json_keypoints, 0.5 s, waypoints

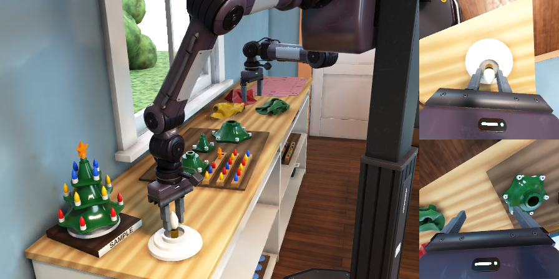R 582 -310 165, 0 0 -100, 0 100 0, 110. L 242 545 72, 0 0 -100, 4 100 0, 34. Base. Camera -417 1152 626, 61 -71 -35, -77 -64 -4
{"right": {"points": [581.8, -309.5, 285.2, 581.6, -374.7, 165.3, 581.6, -244.7, 165.1]}, "left": {"points": [241.7, 544.8, 192.0, 243.0, 571.6, 72.0, 240.6, 517.6, 72.1]}, "base": [0.0, 0.0, 0.000]}

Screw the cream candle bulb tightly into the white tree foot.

{"right": {"points": [581.9, -309.6, 285.2, 581.6, -374.8, 165.2, 581.6, -244.8, 165.1]}, "left": {"points": [241.2, 545.2, 192.1, 218.1, 559.0, 72.1, 264.2, 530.9, 72.1]}}
